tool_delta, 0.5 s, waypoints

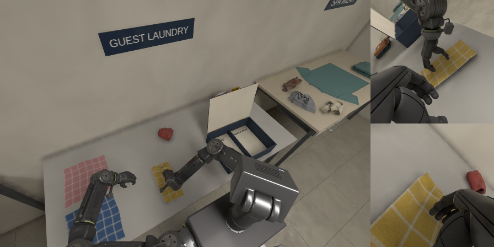R -69 1087 419, 0 100 1, -45 -1 89, 58, tips 13 4 104, 18 74 105, 3 75 105, -10 75 102, -23 76 91. L -266 953 334, -3 100 -2, -86 -3 -51, 27, tips 12 -20 105, 18 -59 105, 3 -59 105, -10 -60 102, -23 -61 91. Base. Camera 1116, 4 77 64, 100 -5 0

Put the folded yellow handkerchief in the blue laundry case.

R501500516500501500499t500501500i500499500m500499500r500500500l500500500 L500500500500500500501t500500500i500500500m500500500l500501500 B500500500
